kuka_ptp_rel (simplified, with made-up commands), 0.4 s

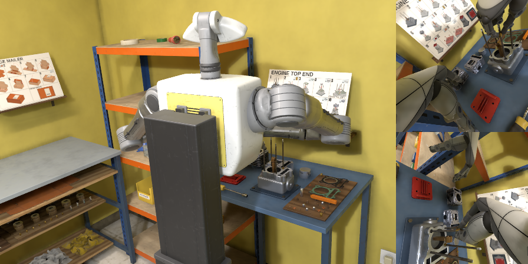R joints 63 18 -84 121 16 -101 55, 506 82 216, 33 -36 -87, 73 68 0, 0, tips 17 40 135, 17 61 135, 7 48 72, -10 45 64. L joints 7 55 -21 135 40 -72 27, 505 297 181, 0 0 -100, -91 41 0, 104, tips 9 10 133, 25 -112 135, 6 -113 135, -11 -113 131. Torso joints 883. Base. Camera -872 -707 817, 73 61 -31, 62 -78 -8

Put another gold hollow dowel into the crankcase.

R: PTP_REL {A1 1.80, A2 -3.54, A3 -5.77, A4 -3.26, A5 -4.17, A6 -5.08, A7 -0.66}
